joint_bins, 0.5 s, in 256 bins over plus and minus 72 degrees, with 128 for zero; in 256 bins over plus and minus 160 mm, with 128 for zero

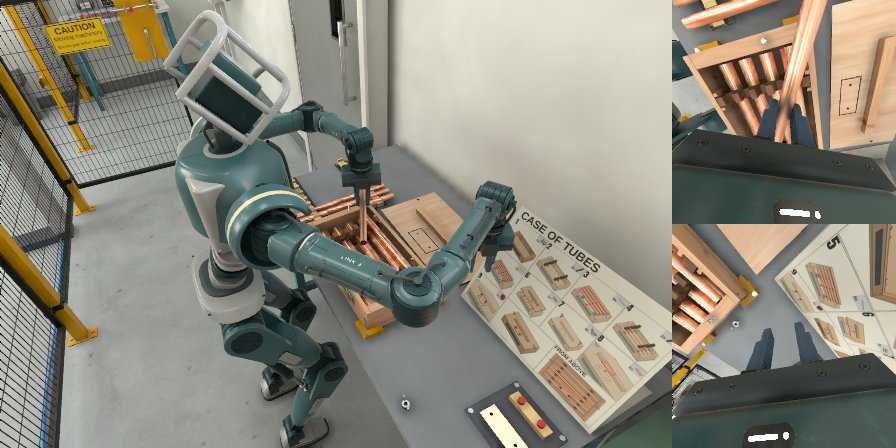R joints 81 60 -76 88 85 -96 -35, 492 -366 183, -1 0 -100, 89 -46 -1, 30. L joints 79 19 -79 109 -98 100 -29, 375 16 173, 1 1 -100, 89 -46 1, 18. Torso joints 391. Base. Camera -55 -860 941, 27 70 -66, 90 -42 -8

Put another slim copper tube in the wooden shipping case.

128 128 128 128 128 128 128 70 125 103 124 107 122 126 167 21 128 128 128 128
